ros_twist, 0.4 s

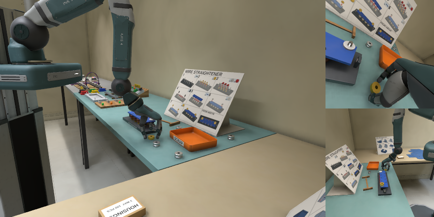R 467 101 17, 0 0 -100, 98 21 0, 21, tips 15 21 124, 15 70 126, 7 44 65. Base. Camera 631 -688 331, -14 96 -24, 99 15 0

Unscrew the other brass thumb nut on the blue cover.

twist: {linear: {x: -0.001, y: 0.002, z: 0.107}, angular: {x: 0.00, y: 0.00, z: 0.00}}
gripper: {position: 0.026}
thumb: {thumb_x: 0.000, thumb_y: -0.004, thumb_z: 0.000}
index: {index_x: 0.000, index_y: 0.005, index_z: 0.000}
middle: {middle_x: 0.000, middle_y: -0.002, middle_z: 0.012}
cmd_vel: {linear: {x: 0.000, y: 0.000}, angular: {z: 0.000}}
